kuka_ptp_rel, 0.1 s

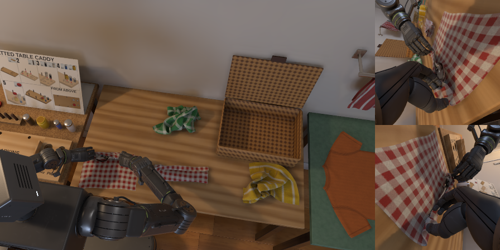R joints 15 39 -57 97 48 -29 -62, 420 -93 27, 50 1 -87, -2 100 -1, 27, tips 13 20 104, 18 59 105, 4 59 105, -11 60 102, -23 61 92. L joints 8 41 -52 101 39 -25 -49, 411 107 37, 50 0 -87, -12 99 -7, 27, tips 13 -20 105, 17 -59 105, 3 -59 105, -10 -59 102, -23 -61 92. Torso joints 854. Base. Camera -51 -435 1420, 45 6 -89, 15 -99 1

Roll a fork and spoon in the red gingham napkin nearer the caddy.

R: PTP_REL {A1 -0.07, A2 0.63, A3 0.31, A4 1.61, A5 0.07, A6 -1.69, A7 1.13}
R: GRIP(29.3)
L: PTP_REL {A1 -0.52, A2 0.67, A3 0.55, A4 1.75, A5 -0.30, A6 -1.21, A7 0.96}
L: GRIP(29.9)
